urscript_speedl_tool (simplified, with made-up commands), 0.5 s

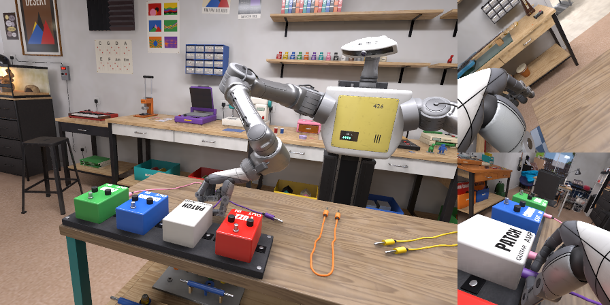R -36 342 630, -29 92 -27, -92 -18 35, 1, tips 18 39 123, 19 64 124, 7 48 68, -11 46 60. L 769 95 507, 0 100 0, 32 0 95, 104, tips 9 10 133, 25 -112 135, 6 -113 135, -11 -113 131. Base. Camera 382, 1 26 96, 100 -5 0

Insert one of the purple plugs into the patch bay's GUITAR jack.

right: speedl(in_tool([0.000, 0.000, 0.000, 0.00, 0.00, 0.00]), a=5)
right: rq_move(229)
right: set_thumb([-0.003, -0.016, 0.000])
right: set_index([-0.002, 0.015, 0.000])
right: set_middle([0.000, -0.003, 0.016])
right: set_ring([0.000, -0.007, 0.015])
left: speedl(in_tool([0.000, 0.000, 0.000, 0.00, 0.00, 0.00]), a=5)
left: rq_move(0)
left: set_thumb([0.000, 0.000, 0.000])
left: set_index([0.000, 0.000, 0.000])
left: set_middle([0.000, 0.000, 0.000])
left: set_ring([0.000, 0.000, 0.000])
set_base([-0.001, 0.000, -0.001])
